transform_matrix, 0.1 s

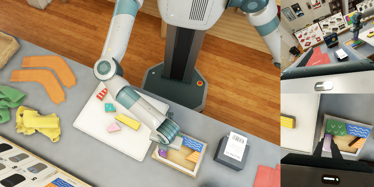R 661 37 45, 0 0 -100, 11 99 0, 30. L 453 484 341, 88 -35 -33, -42 -89 -19, 128. Base. Camera 905 39 1115, -40 -16 -90, -27 96 -4
right matrix: -0.994 0.110 0.001 0.661 0.110 0.994 0.001 0.037 -0.001 0.001 -1.000 0.045; gripper: 0.030
left matrix: 0.230 -0.420 0.878 0.453 -0.302 -0.888 -0.346 0.484 0.925 -0.186 -0.331 0.341; gripper: 0.128
base: 0.000 0.000 0.000

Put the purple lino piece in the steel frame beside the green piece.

right matrix: -0.994 0.111 0.001 0.662 0.111 0.994 0.002 0.034 0.000 0.002 -1.000 0.039; gripper: 0.022
left matrix: 0.229 -0.420 0.878 0.453 -0.303 -0.888 -0.346 0.483 0.925 -0.187 -0.331 0.342
